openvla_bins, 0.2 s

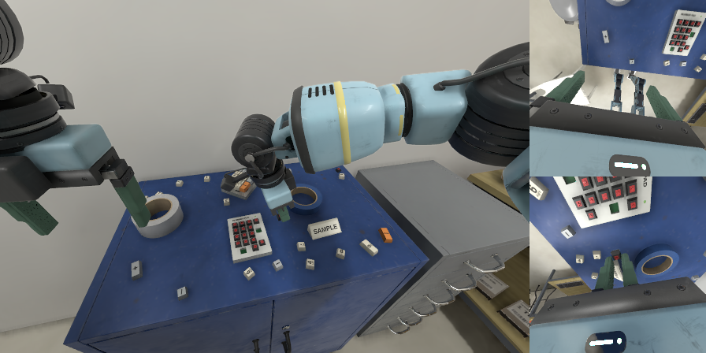R 44 86 468, 28 70 65, -26 -60 76, 15. L -224 57 256, 0 79 62, 99 -6 8, 110. Base. Camera 434, 0 -79 -62

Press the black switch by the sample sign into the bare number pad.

100 139 135 128 129 129 30 128 128 128 128 128 128 255 128 128 128
